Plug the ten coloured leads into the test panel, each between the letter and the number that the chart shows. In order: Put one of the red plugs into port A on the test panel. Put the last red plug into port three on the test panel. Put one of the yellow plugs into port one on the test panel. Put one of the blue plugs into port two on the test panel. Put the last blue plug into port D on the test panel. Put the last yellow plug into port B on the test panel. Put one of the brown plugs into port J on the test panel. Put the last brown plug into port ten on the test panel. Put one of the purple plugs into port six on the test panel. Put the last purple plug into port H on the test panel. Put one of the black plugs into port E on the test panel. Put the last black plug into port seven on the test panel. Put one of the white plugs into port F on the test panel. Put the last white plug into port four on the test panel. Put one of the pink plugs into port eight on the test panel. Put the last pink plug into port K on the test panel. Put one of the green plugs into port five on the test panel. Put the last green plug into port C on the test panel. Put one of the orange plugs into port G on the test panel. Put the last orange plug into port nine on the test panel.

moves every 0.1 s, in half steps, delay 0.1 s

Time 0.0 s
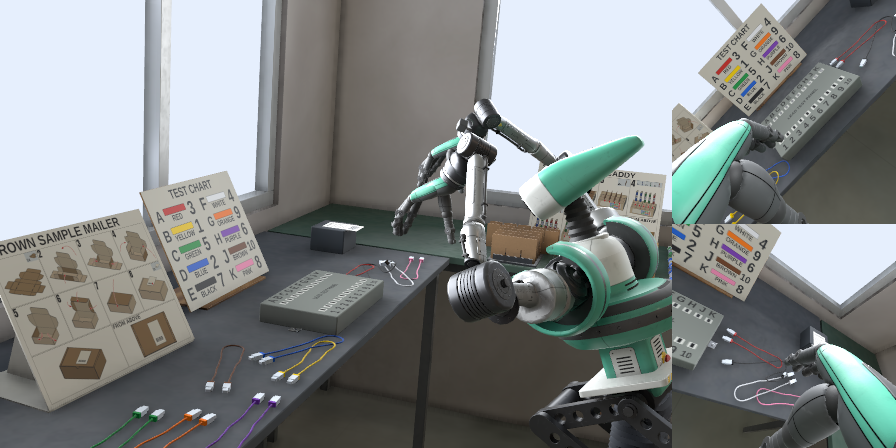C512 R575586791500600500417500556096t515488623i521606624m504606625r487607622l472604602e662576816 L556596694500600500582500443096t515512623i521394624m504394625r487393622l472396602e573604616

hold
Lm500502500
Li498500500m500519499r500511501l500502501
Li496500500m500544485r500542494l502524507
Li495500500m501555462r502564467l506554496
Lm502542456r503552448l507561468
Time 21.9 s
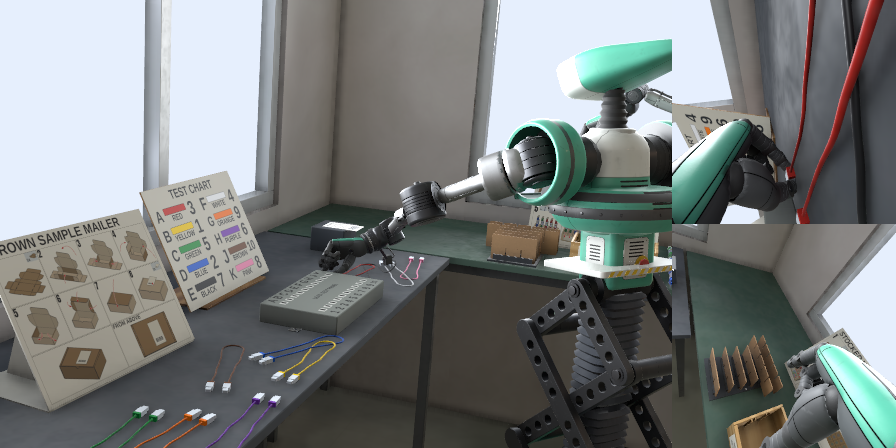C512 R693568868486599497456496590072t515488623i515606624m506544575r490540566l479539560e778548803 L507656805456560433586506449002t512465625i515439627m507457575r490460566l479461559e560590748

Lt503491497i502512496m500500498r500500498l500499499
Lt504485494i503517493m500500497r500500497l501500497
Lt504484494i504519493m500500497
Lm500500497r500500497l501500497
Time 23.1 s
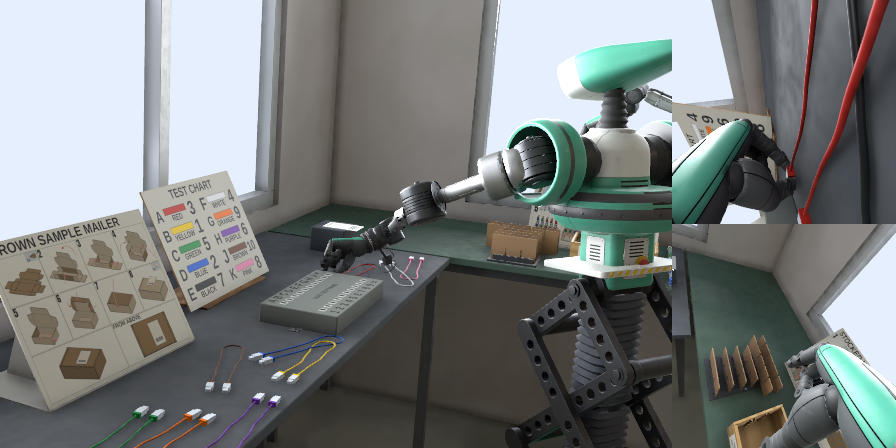C512 R693568868486599497456496590072t515488623i515606624m506544575r490540566l479539560e778548803 L506656805456560433586507449000t513462624i517440627m507456566r491460558l479460553e560590748

L500478500
L500476498t503489497i500514495m500499498r500499499l500499499
L500486498t503493499i499510497r500498499
Lt504493498m500499500r500498500l500499500
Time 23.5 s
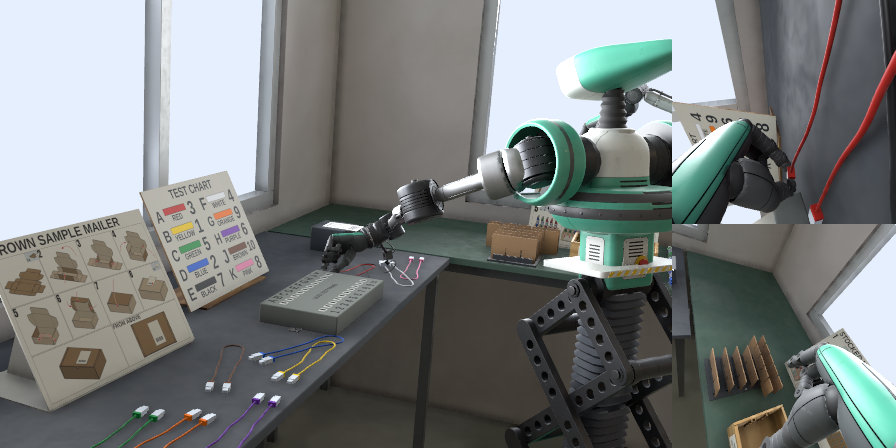C512 R693568868486599497456496590072t515488623i515606624m506544575r490540566l479539560e778548803 L507652805456560433586506449000t513464624i516442627m507456563r490459557l478459551e558589747

L500498500t503491498i501509497l500500501
Lt502490497m500500502r500500501
hold
L500496500
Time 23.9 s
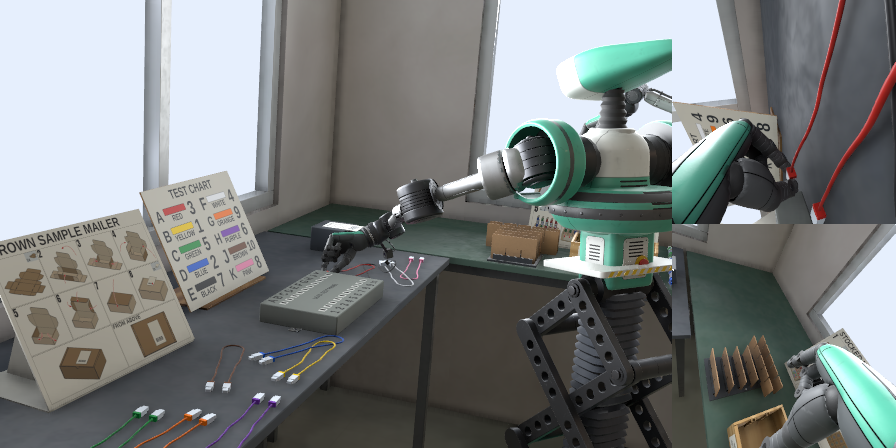C512 R693568868486599497456496590072t515488623i515606624m506544575r490540566l479539560e778548803 L507652805456560433586506449002t515465625i516442626m507455564r490458557l478459552e558589746

L502478502500504500500
L503452504500508500500
L503420508500512500500e471460474
L506394513500516500500e465450470
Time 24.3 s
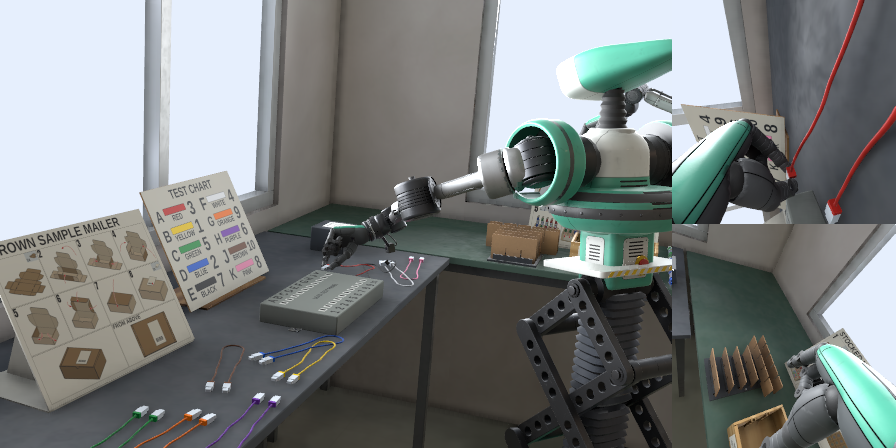C512 R693568868486599497456496590072t515488623i515606624m506544575r490540566l479539560e778548803 L507646806454560435584506446001t515465625i516441626m507455565r490458557l478459552e556587744

L510374517500524498500t501489497i502511497e464442463
L511366522500528498500t500488496i502513496m500500499
L509358523500532500500t501486496i503514495r500499499l501500499
L511360522498532500500t502485495i503516494
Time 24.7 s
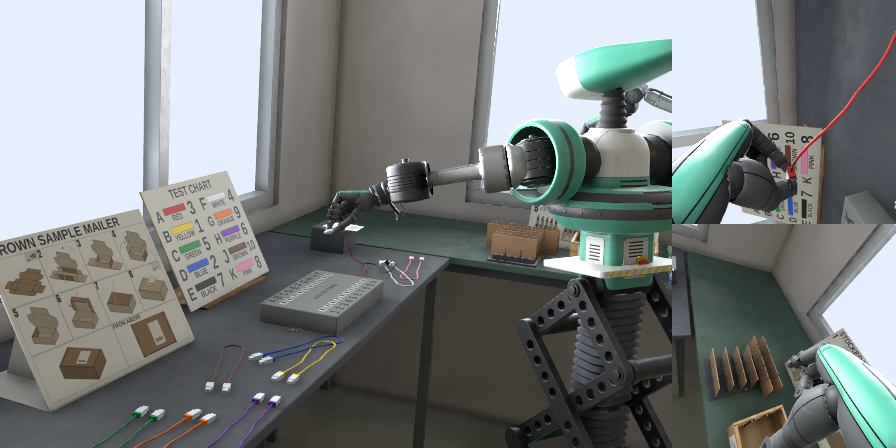C512 R693567868486599497456496590072t515488623i515606624m506544575r490540566l479539560e778548803 L508620810443561444573506432001t514464625i516441627m507455564r490458557l478459552e549576737

L507358521498534500500t502484495i502517494m500500499
L504358519500534498500t502485495i501515495r500500499e485448472
L498358516500532498500i502516494l500499500e488448470
L493358511500532498500t503484495i503517494e491452475
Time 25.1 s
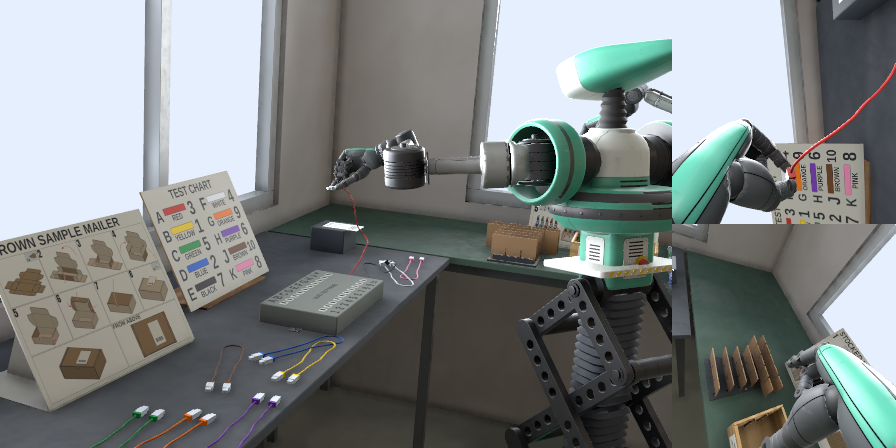C512 R693568868486599497456496590072t515488623i515606624m506544575r490540566l479539560e778548803 L509591815432561459555506417001t513464625i516442626m507455563r490457556l479459551e545566730

L487360506500532500500e493458473
L482360502502532500500e497458479
L480360502502532498500e498460482
L478360499500530498500
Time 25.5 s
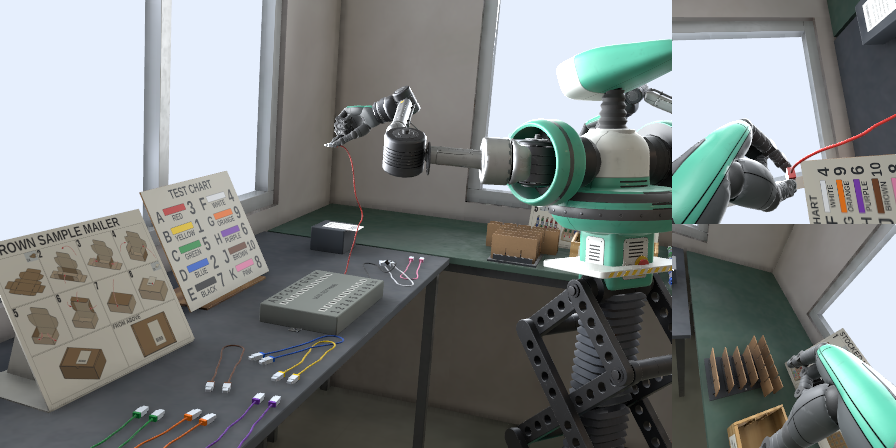C512 R693567868486599497456496590072t515488623i515606624m506544575r490540566l479539560e778548803 L506562817425561476535506407000t513464625i516442626m507455563r490457556l478458551e544557726

L480376500500528500500
L487394504502524500500
L508434513502516500500
L532468522500508500500
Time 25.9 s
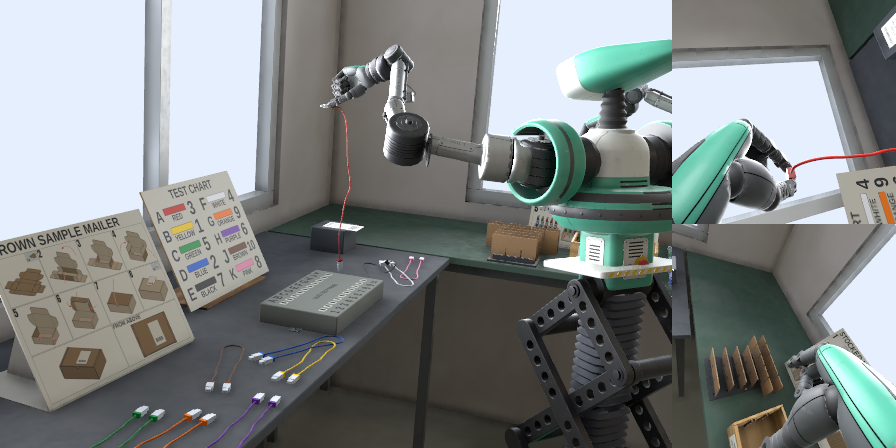C512 R693568868486599497456496590072t515488623i515606624m506544575r490540566l479539560e778548803 L502538819422562490518506402000t513464625i516442626m507455563r490457556l478458551e545550726

L547498526
L546512518t503488497i502513496
L521528491t502492498i501509497
L493534461500500498500t502491497m500500501r500500501l500501501
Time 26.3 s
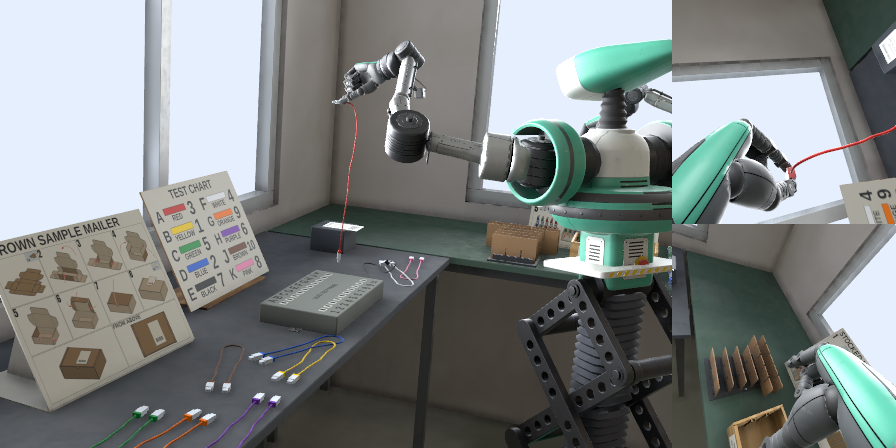C512 R693568868486599497456496590072t515488623i515606624m506544575r490540566l479539560e778548803 L511538823422562492515506401001t513464625i516442627m507455563r490457556l478458551e545549730

L477538441500500496500t502490497i502510497
L474536432500500496500e493512423
L476540418500500496500
L478544403501500494500
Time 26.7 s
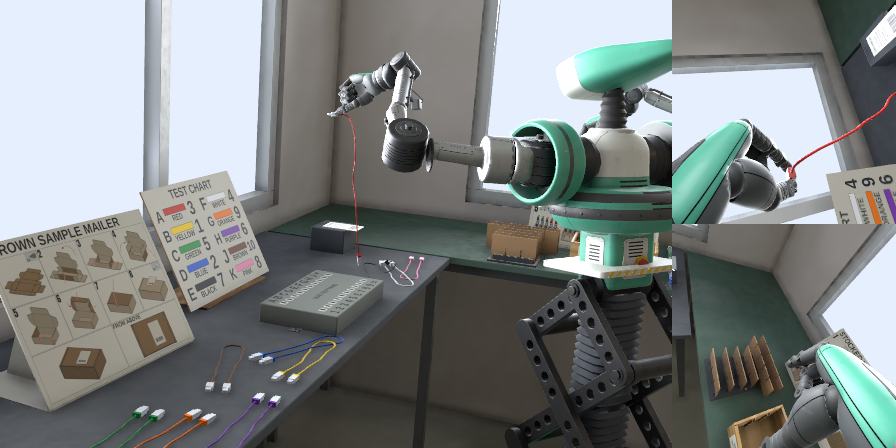C512 R692567868486599497456496590072t515488623i515606624m506544575r490540566l479539560e778548803 L507545811423563492515506401001t513464625i516441627m507455564r490457557l478459552e544552718

L477550390501500490500
L474548382501500488500t502488496i501512496
L471546379501500488500t502487496i501513496
L469544379502498486500t502486496i502515495m500500499r499500499l500500499
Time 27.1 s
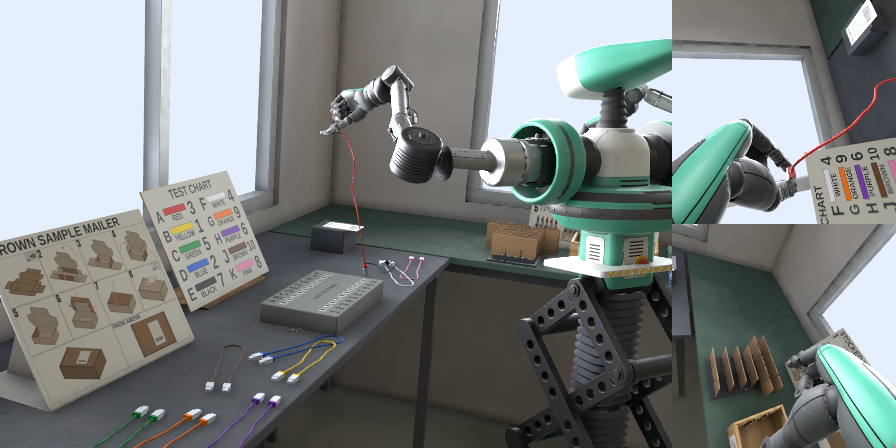C512 R693568868486599497456496590072t515488623i515606624m506544575r490540566l479539560e778548803 L502555788426567493515507401001t513464625i516441627m507455564r490457557l478459552e547554693

L470546381502496482500t502484495i502516494e557500396
L470550385505492476500t503483494i503518493
L468564397508480465500l501499500
L465578409512468453500i503517494
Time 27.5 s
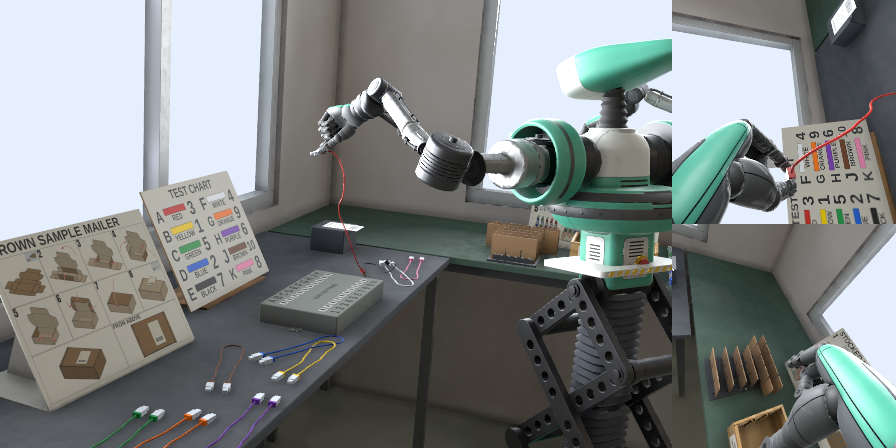C512 R693568868486599497456496590072t515488623i515606624m506544575r490540566l479539560e778548803 L497564767434575493519507402000t513464625i516442626m507455563r489457556l478459551e559554671

L465586423517462448500t503485495i503515495
L466586429521458446500t502489497i502511497r500499499
L468586430525458447500t502491498i501510497
L468586430528458449500r501500500l500501500
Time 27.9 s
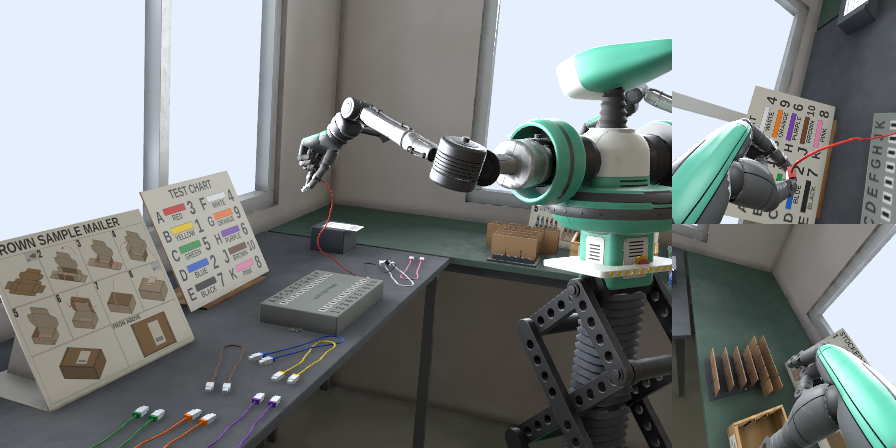C512 R693568868486599497456496590072t515488623i515606624m506544575r490540566l479539560e778548803 L491584748471595491549507413001t513464625i516441627m507455563r489457556l478458551e565554664

L469588428532458452500i501510497m500500501r500501501l500501501
L469590428536458454500t502490497e518518484
L471590426539458459500m500500502e520526482
L471592426543458461500
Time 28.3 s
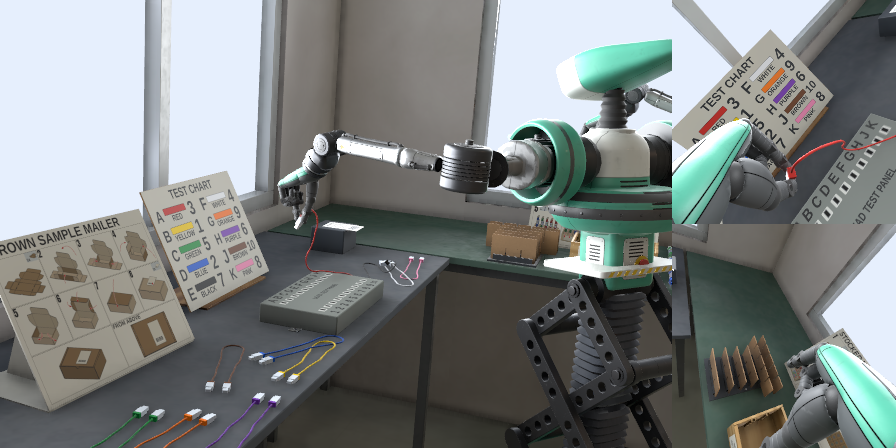C512 R693568868486599497456496590072t515488623i515606624m506544575r490540566l479539560e778548803 L486602733504599511574505433001t513464625i516441627m507455564r490458557l478459552e569555661

L473590424547458465500
L475594424548458468500
L478590433544462473500t502489496i502511496
L482582447537468478500t502488496i502513496m500500499
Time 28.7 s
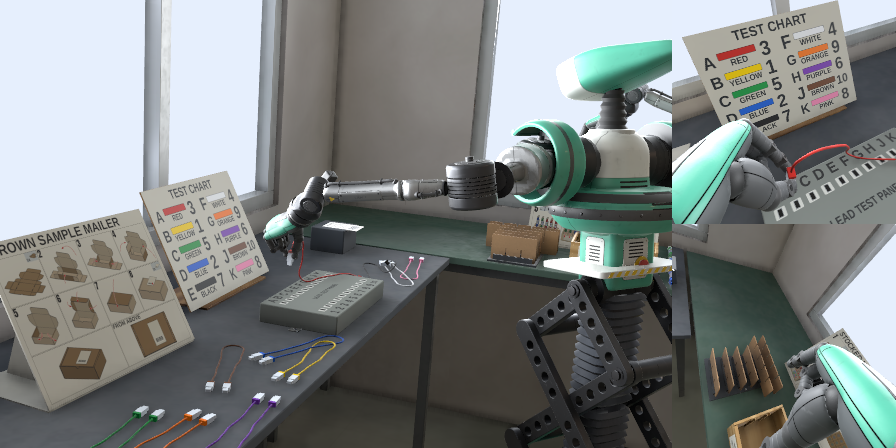C512 R693568868486599497456496590072t515488623i515606624m506544575r490540566l479539560e778548803 L481621719518587546591502459001t513464625i516441627m507455565r490458557l478459552e572563659

L490568470522480489500t502486495i502514495m500500498l501500499
L497552490t502485495i502515495r500499499
L500528500t503484495i503517494l500499499
L500510500500500500500t503485496i503515495
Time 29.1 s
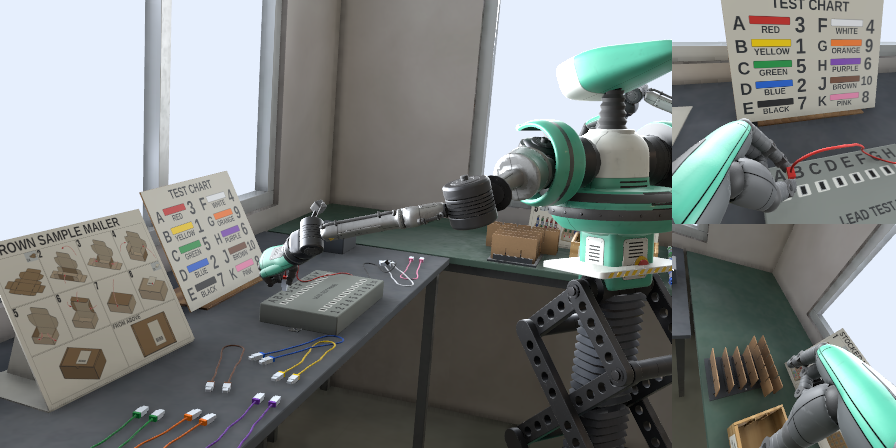C512 R693568868486599497456496590072t515488623i515606624m506544575r490540566l479539560e778548803 L480633714518579559595500470001t513464624i516442626m507455564r490457557l478459551e572572660

Lt502490497i502511496r500500499
Lt502492498i501509497r500501500l501500501
Lt502491497m499500501r500501501l501501501
L500500500
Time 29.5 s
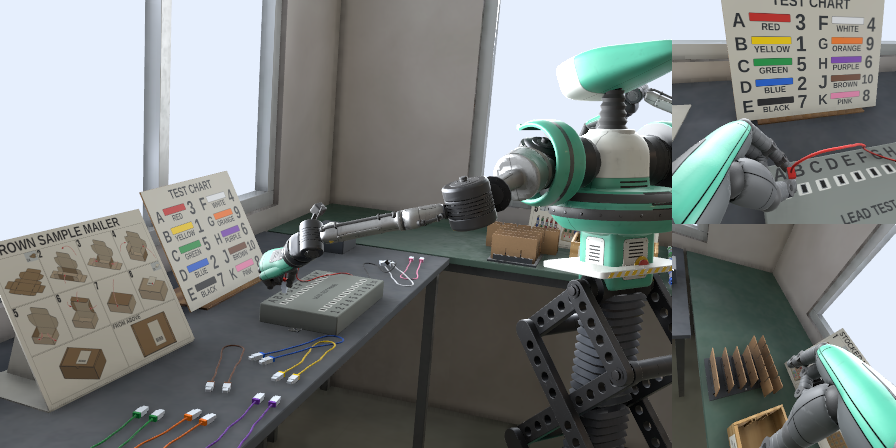C512 R693568868486599497456496590072t515488623i515606624m506544575r490540566l479539560e778548803 L480634714518579559595500470001t513464625i516442626m507455563r490457556l478458551e572573660

L501506494496494500500r500500501l500501501
L501512490494488497500
L501518490496488498500
L501520492498492498500
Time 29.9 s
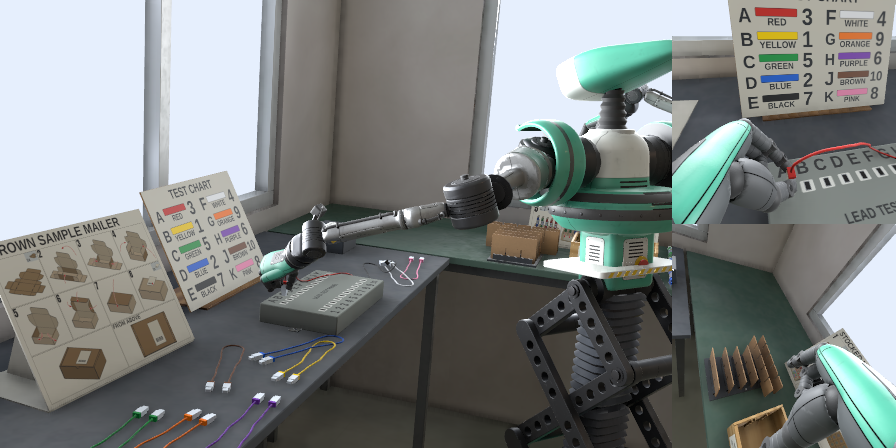C512 R693568868486599497456496590072t515488623i515606624m506544575r490540566l479539560e778548803 L480636712516580558597499475001t513464625i516441626m506455564r490458558l478459552e573572659

L500514496
hold
hold
hold
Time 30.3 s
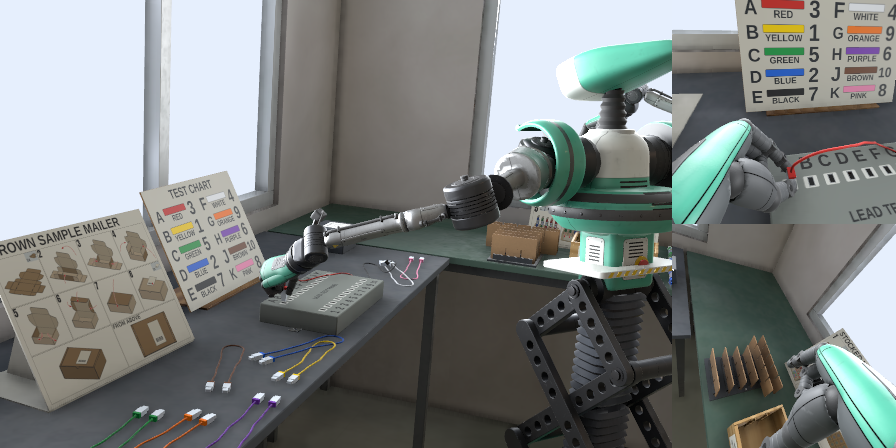C512 R693568868486599497456496590072t515488623i515606624m506544575r490540566l479539560e778548803 L480638712515580558597498478001t513464625i516441626m506455564r490458558l478459552e573572659

hold
hold
hold
L500502500499502496500
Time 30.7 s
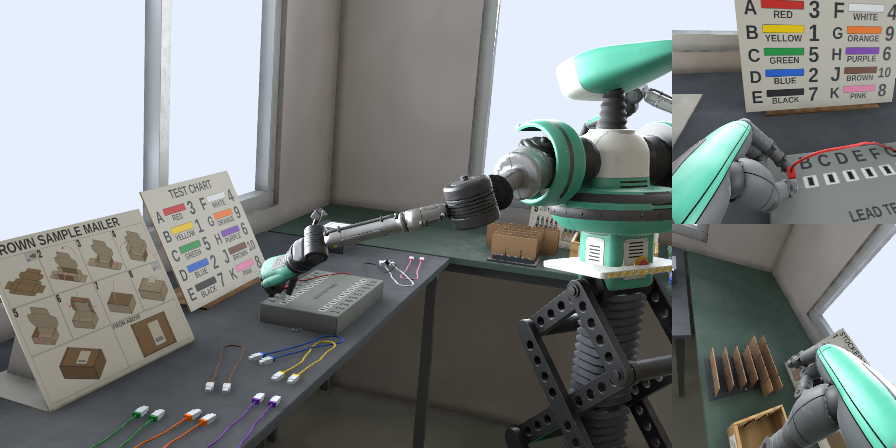C512 R693568868486599497456496590072t515488623i515606624m506544575r490540566l479539560e778548803 L480638712515580558597498477001t513464625i516441626m506455564r490458558l478459552e573572659

L498506502497504494500
L498510502
L498512500
L502512500
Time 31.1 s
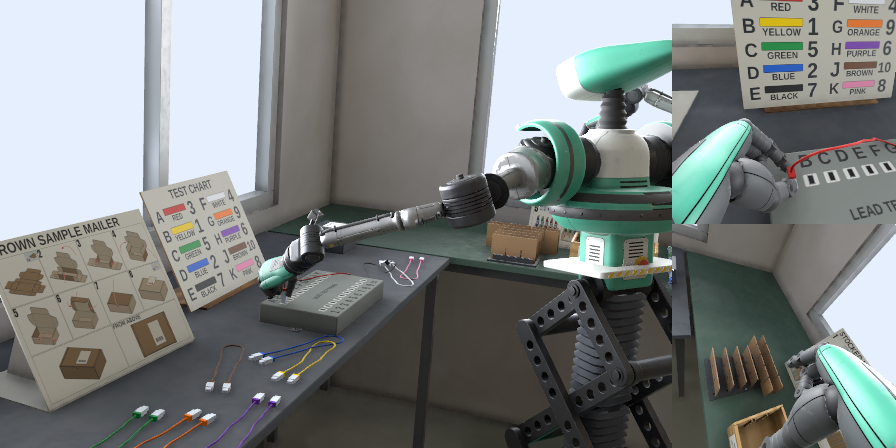C512 R693568868486599497456496590072t515488623i515606624m506544575r490540566l479539560e778548803 L479639712518580557597495476001t514464625i516441626m506455564r490458558l478459552e571571661

L502512500t501490497i501510497m500500501
L500512500t501489497i501512497
Lt501487496i502513496m500500499r500500499l501499499
Lt501486496i502515495r500499499
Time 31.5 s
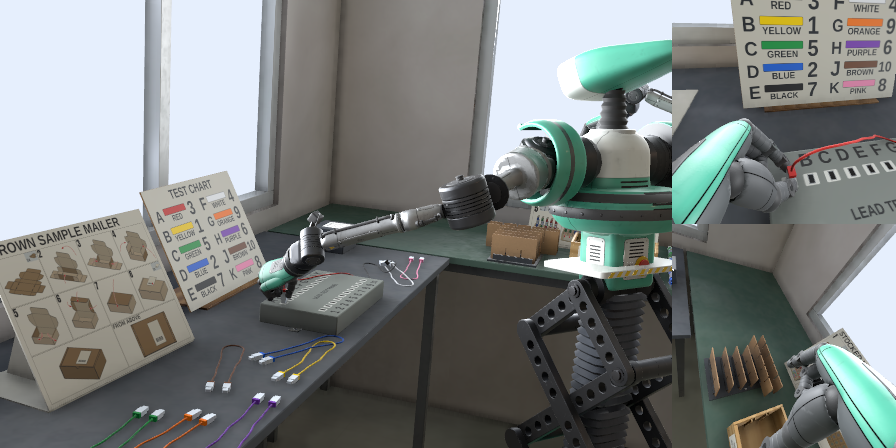C512 R693568868486599497456496590072t515488623i515606624m506544575r490540566l479539560e778548803 L479640712518580557597495476001t514464624i516441627m506455565r490458558l478459552e571572661

L502508498t501484495i503516494
Li503517494r500499499
Li502517494m500500499
hold
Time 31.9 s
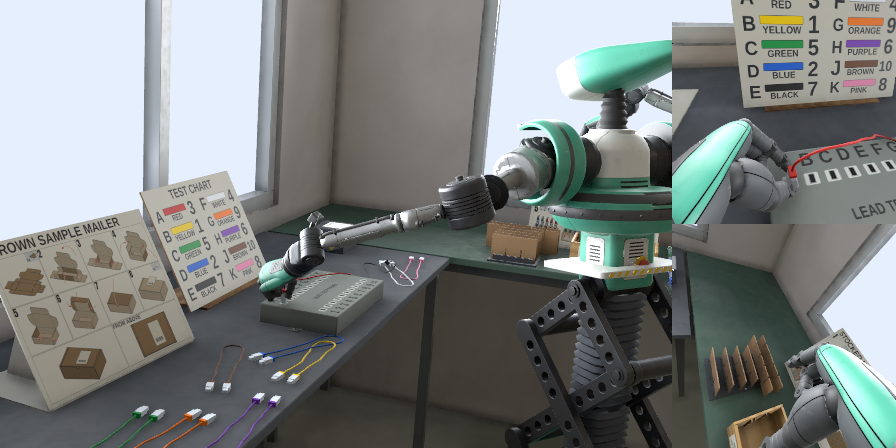C512 R693568868486599497456496590072t515488623i515606624m506544575r490540566l479539560e778548803 L479641712518580557597495476000t514464625i518442627m506455564r490457557l479458551e571572661

hold
L502496500
L502486500
L502486500
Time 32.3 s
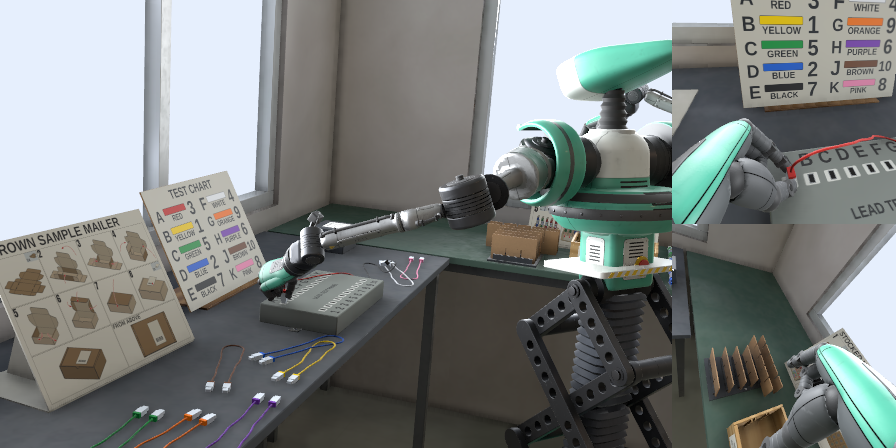C512 R693568868486599497456496590072t515488623i515606624m506544575r490540566l479539560e778548803 L480640712518580557597495476000t513464625i516442627m506455563r490457556l479458551e571572661

L504492500t503485495i503516494
L504500502t503489497i502511496
L502504500t502492498i501509497m500500501
L498508500t502491497i501509497r500501501l500500501
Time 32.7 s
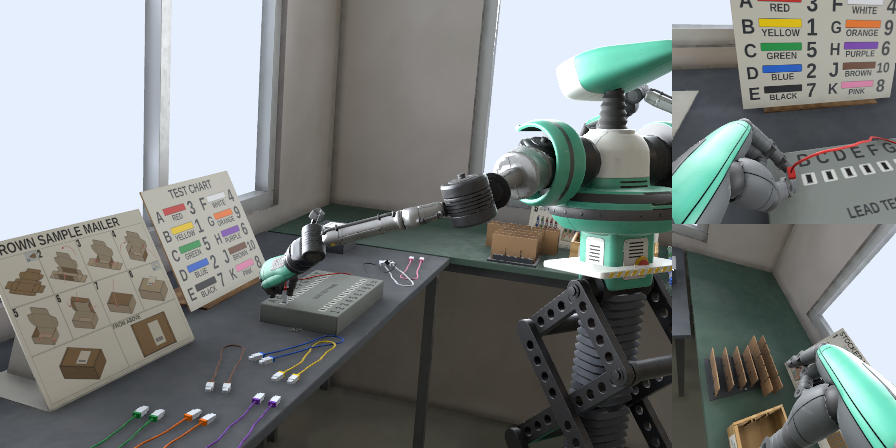C512 R693568868486599497456496590072t515488623i515606624m506544575r490540566l479539560e778548803 L480639712518580557597495476001t513464625i516442626m506455563r490457556l479458551e572571660

L498510500m500500502
L500510502
L502514500t501489497i502511496
Lt500489497i502514496m500500499r500500499
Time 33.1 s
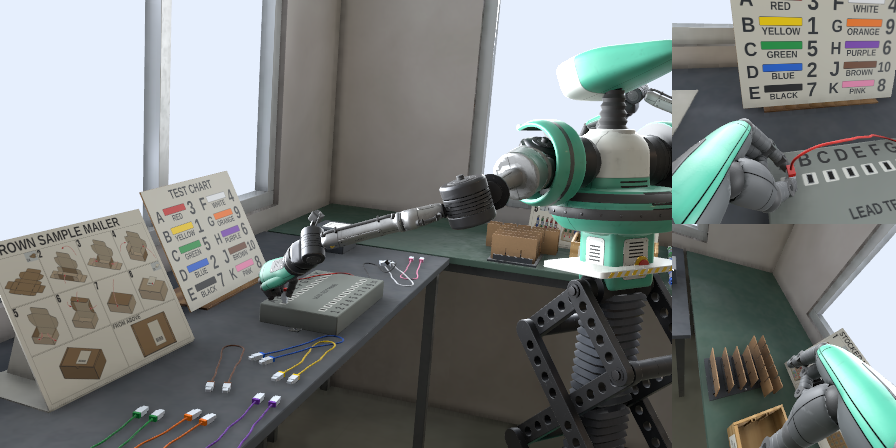C512 R693568868486599497456496590072t515488623i515606624m506544575r490540566l479539560e778548803 L480640712518580557597495476000t514464624i515441627m506455565r490458557l478458552e571572661

Lt500488496i503515495l500500499
Lt500486496i503516495
Lt500484495i503518494r500499499
Lt499484495m500500499
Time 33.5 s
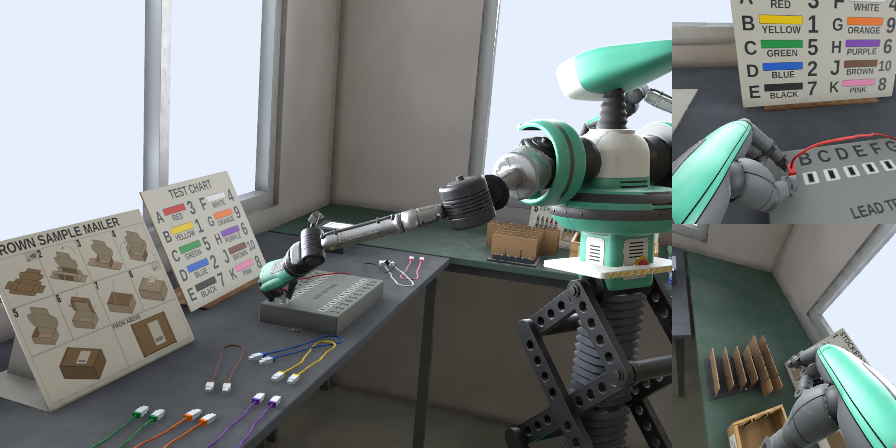C512 R693568868486599497456496590072t515488623i515606624m506544575r490540566l479539560e778548803 L480641712518580557597495476000t515464624i517441627m506455564r490458557l478458551e571572661

Li502518493
hold
hold
L504510499t500481493i503521492
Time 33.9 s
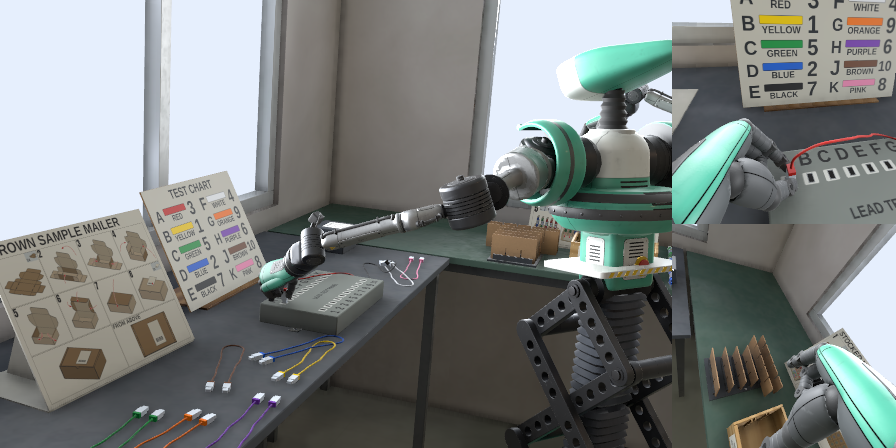C512 R693568868486599497456496590072t515488623i515606624m506544575r490540566l479539560e778548803 L480641712518580557597495476000t515463625i516441626m506455563r490457556l478458551e571572661

L504514499t500477490i504525489
L504520499t501476490i505526489
L504524499
L504526499i504527488
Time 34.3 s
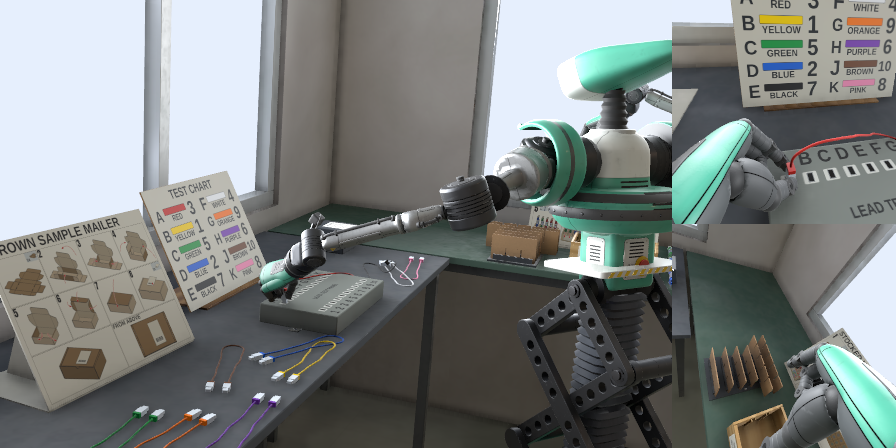C512 R693568868486599497456496590072t515488623i515606624m506544575r490540566l479539560e778548803 L480641712518580557597495476000t515463624i516441626m506455563r490457556l478458551e571573661

L502524500t500477491
L504524499
L504526500
hold
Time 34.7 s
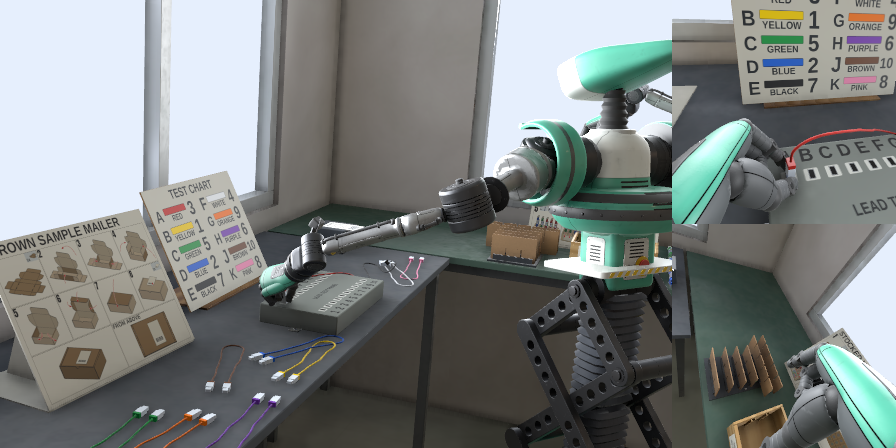C512 R693568868486599497456496590072t515488623i515606624m506544575r490540566l479539560e778548803 L480643712518580557597496476000t516463624i517441627m506455563r490457556l478458551e571574662

Lt502477490
hold
hold
L502492498
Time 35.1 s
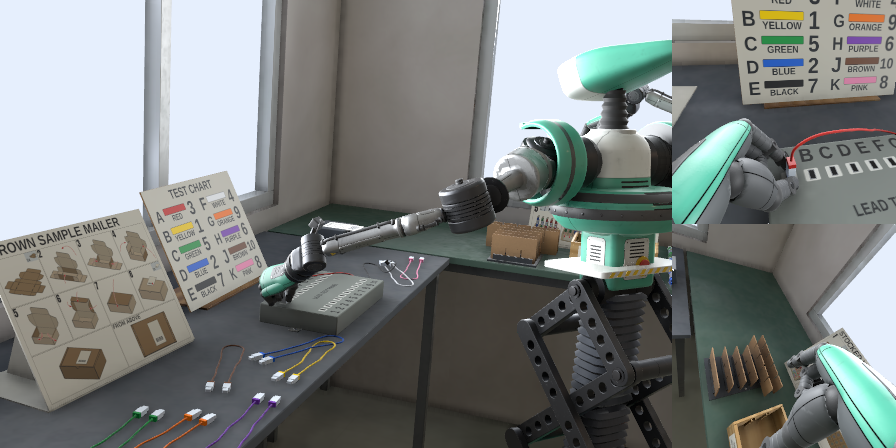C512 R693568868485599497456496590072t515488623i515606624m506544575r490540566l479539560e778548803 L480643712517580557597496476000t517463624i518441627m506455563r490457556l478458551e571574662

L498466498t500479492i502524490
L496450500t501481493i502523491
L498452500t503484495i501519493
L502472500t505490497i497512495
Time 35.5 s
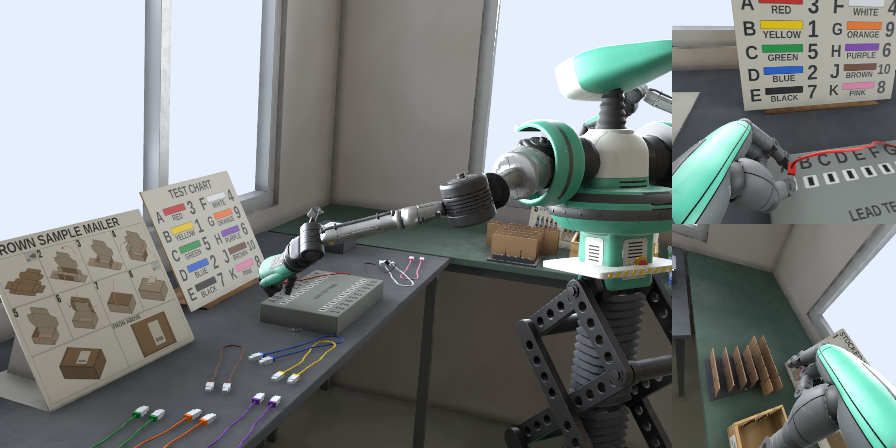C512 R692568868486599497456496590072t515488623i515606624m506544575r490540566l479539560e778548803 L479637712518580557597495476000t512463624i522443627m506455563r490457556l478458551e572571660

L502490500t508491498i496509497
Li499509497m500500501
Li501509497r500501501l501500501
Lt502489497
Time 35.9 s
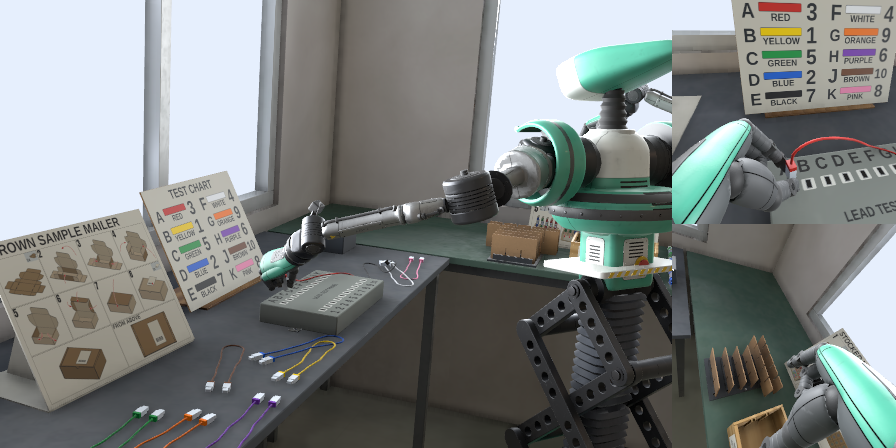C512 R693568868486599497456496590072t515488623i515606624m506544575r490540566l479539560e778548803 L480634712518580557597495476002t517465625i516441626m506455563r490457556l478458551e572569659

hold
R500500498 Lt500490497m500500501
R487504488500498500500 Lt499490497
R469508474498494502500 Lm500500501l500501501
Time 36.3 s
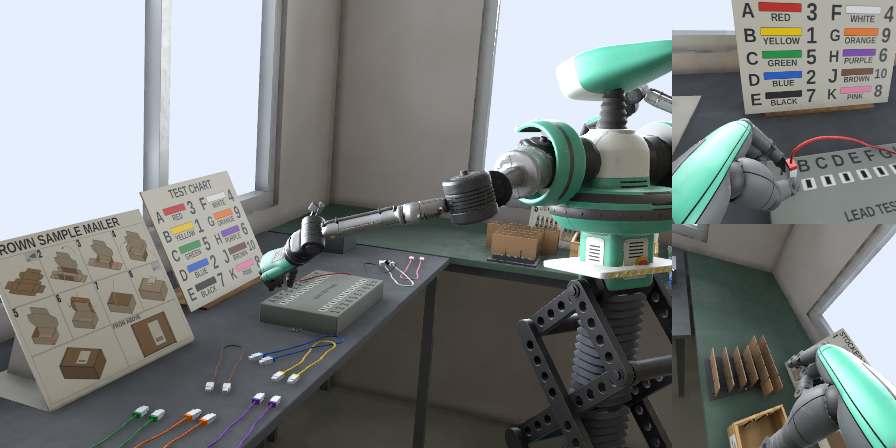C512 R693568868486599497456496590072t515488623i515606624m506544575r490540566l479539560e778548803 L480634712518580557597495476001t517464625i516441626m506455564r490458557l479458552e572569660

R443518453496488503500
R421526436493484505500
R405534422493480505500
R398538415491480505500
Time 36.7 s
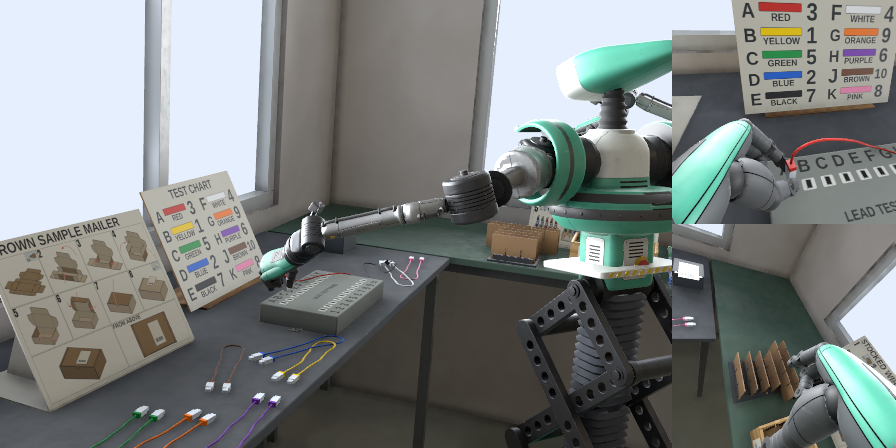C512 R680572857484598493448498586072t515488623i515606624m506544575r490540566l479539560e776551807 L480634712518580557597495476001t516464625i516441626m506455565r490458557l478459553e572569660

R396540411491480505500e444566574
R394540410491478507500e428566574
R394538410491478507500e414566572
R394538410491478507500e405566567
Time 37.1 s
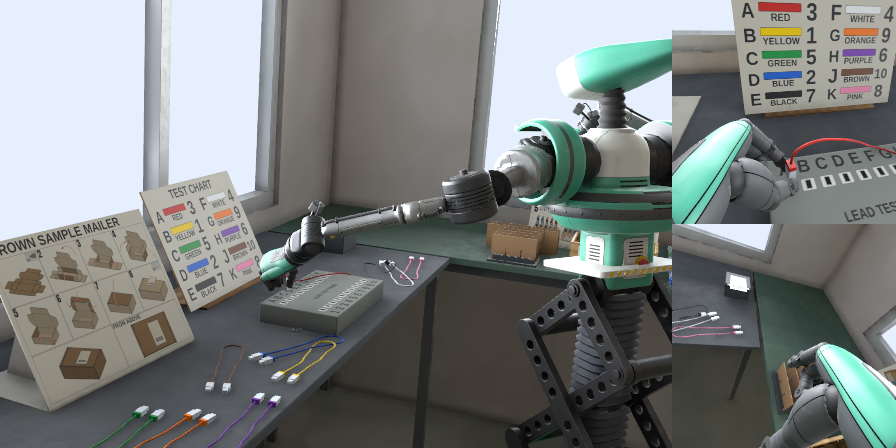C512 R659580838482597485436500577072t515488623i515606624m506544575r490540566l479539560e765564822 L480634712518580557597495476001t516464625i516441626m506455565r490458557l478459553e572569660

R394538412491478507500e396560558
R394538412491478507500
R394540410491476507500
R394540410491476507500
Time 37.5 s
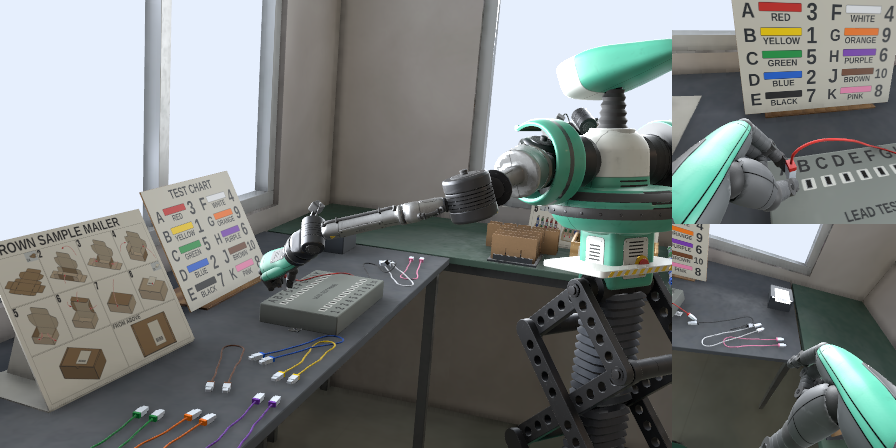C512 R637587819481595476425502566072t515488623i515606624m506544575r490540566l479539560e743577834 L480635712518580557597495476001t516464625i516441626m506455565r490458557l478459553e572569660

R394540412491476507500
R394538412491476509500
R394538412491474509500
R394540412491474509500e397532485
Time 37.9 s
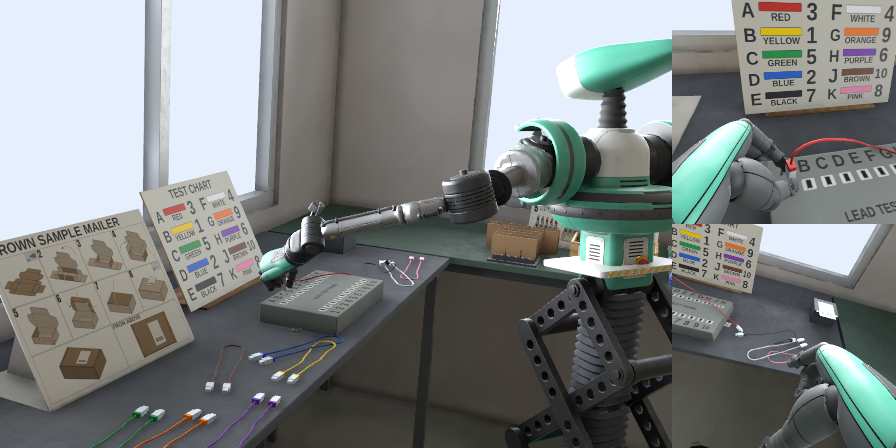C512 R619594802482593468416502554072t515488623i515606624m506544575r490540566l479539560e719587837 L480635712518580557597495476001t516464625i516441626m506455565r490458557l478459553e572569660

R394540412491474509500e400528477
R394540414489476509500e403526470
R401538421489478509500
R412534431491480507500
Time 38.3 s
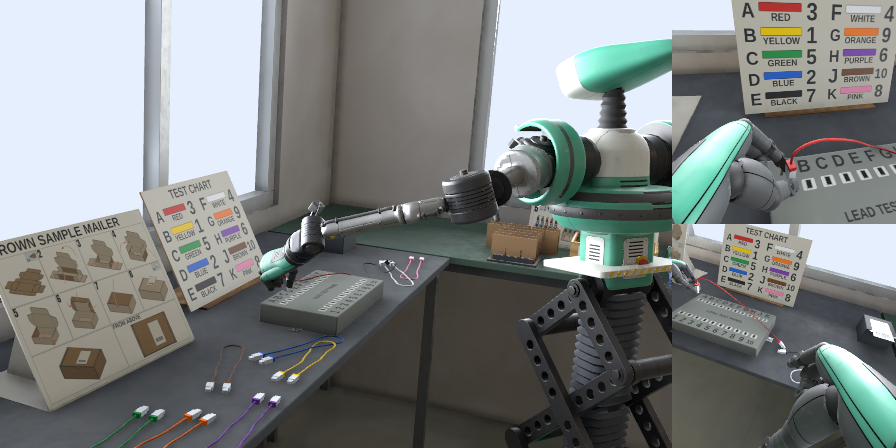C512 R595603781485589457406501535072t515488623i515606624m506544575r490540566l479539560e698592832 L480635712518580557597495476001t516464625i516441626m506455565r490458557l478459553e572569660

R432526447493484507500
R452518464495490505500 Lt500490497r499500501
R476510483498496504500
hold
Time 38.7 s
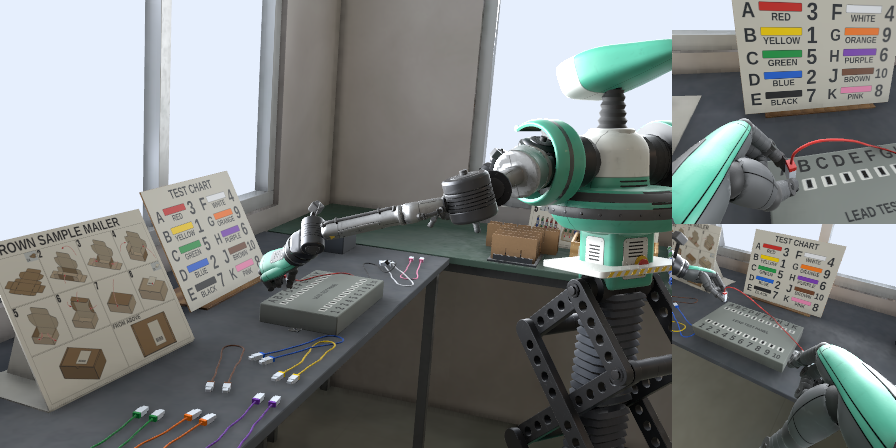C512 R582608770487587452403499524072t515488623i515606624m506544575r490540566l479539560e685595826 L480635712518580557597495476001t516464625i516441626m506455565r490458558l478459553e572569660

L500498500
hold
hold
R500500502
R500500502
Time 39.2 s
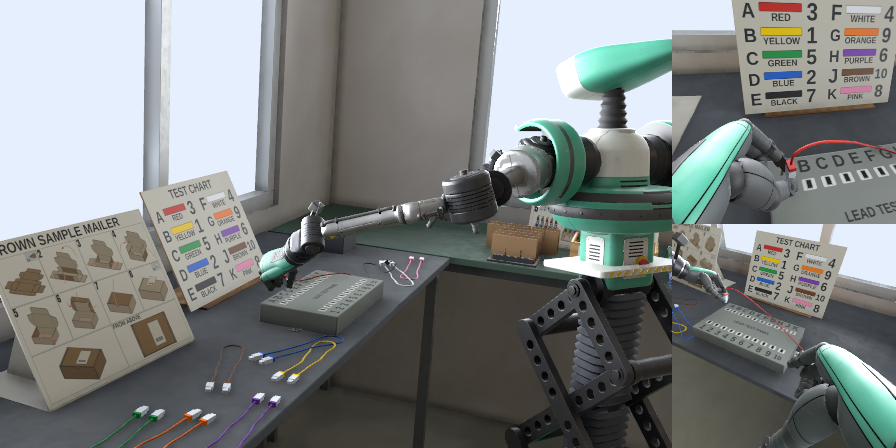C512 R582608770487587452403499524072t515488623i515606624m506544575r490540566l479539560e684596825 L480635712518580557597495476001t515464625i516441626m506455565r489458558l478459553e572569660

R500500504
hold
hold
hold
L502504500503504504500
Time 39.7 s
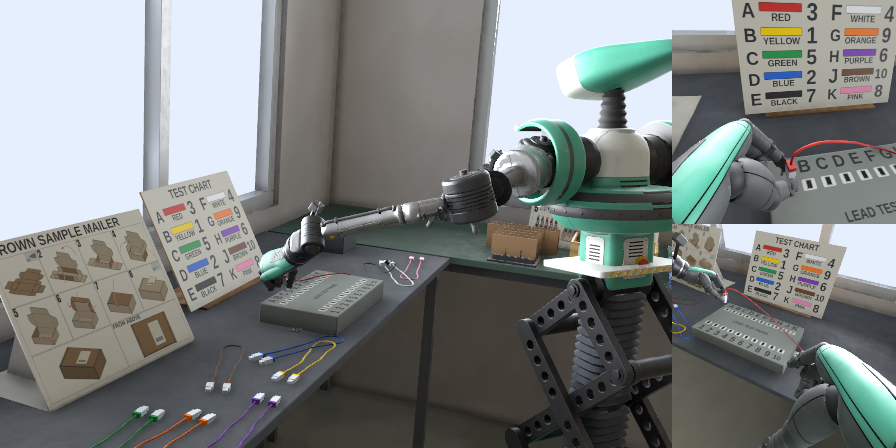C512 R582608770487587452403499525072t515488623i515606624m506544575r490540566l479539560e684596825 L480634712518580557597495476001t515464625i516441626m506455565r489458558l478459553e572569660

L502512500509510511500
L502518498514514516500
L502522500516516520500e510568513
L502526502512512516500t501489496e510564517
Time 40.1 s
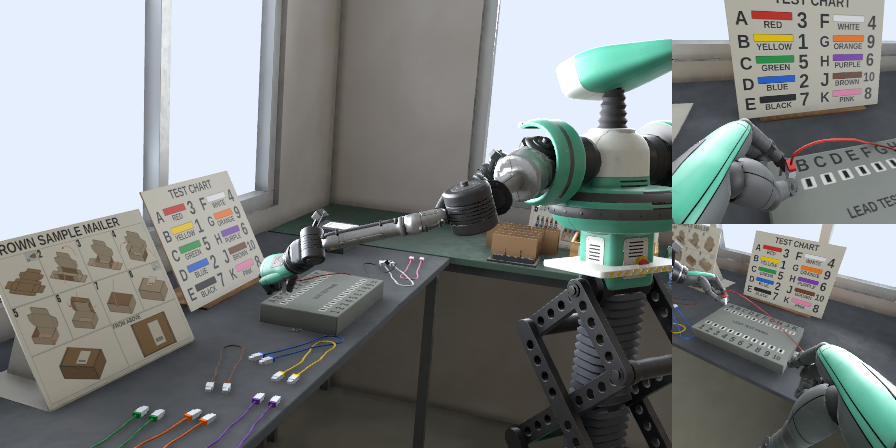C512 R582608770487587452403499525072t515488623i515606624m506544575r490540566l479539560e684596825 L480637712516578560595504469001t515464625i516441626m506455565r489458558l478459553e573575660

L502528502507506509500t501488496i502512497r500500499l500499499
L502518500504502502500t501489497i502510497m500500499
Lt501490497
L500500500500500500500m500500501l501500500
